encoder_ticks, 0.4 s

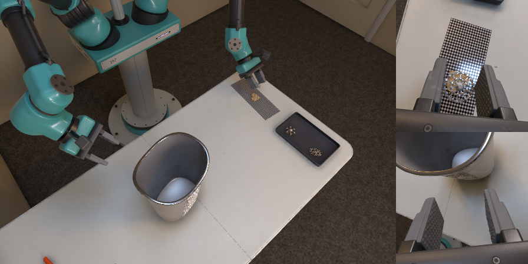R joints 16 33 71 22 50 128, 728 -454 313, 52 44 -74, 41 -88 -23, 50. L joints -5 48 105 39 -29 133, 702 207 89, 76 3 -65, 3 -100 0, 36. Camera 1149 -511 963, -41 36 -84, 65 76 1
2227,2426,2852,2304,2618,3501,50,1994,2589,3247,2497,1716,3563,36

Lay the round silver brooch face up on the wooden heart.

2227,2426,2852,2303,2618,3501,50,2001,2620,3234,2467,1703,3591,0
